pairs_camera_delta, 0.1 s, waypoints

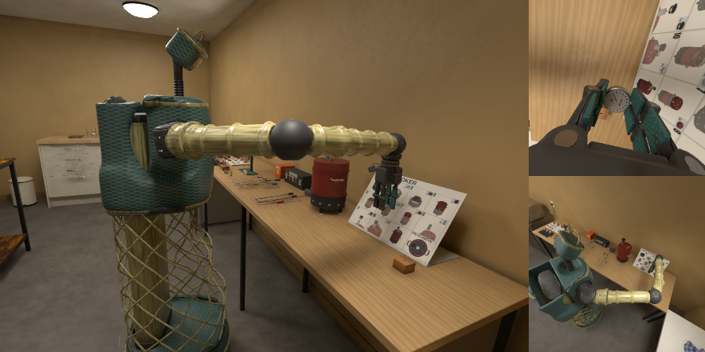R 466 108 1058, -3 97 24, 94 -6 34, 38. Base. Camera 545, 3 -97 -24

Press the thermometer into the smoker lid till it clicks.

position x=-18 y=-74 z=+71 rotation rx=+0.0 ry=+2.3 rz=+0.8 grip=-38 | base forward=+0 left=+0 turn_left=+0.0
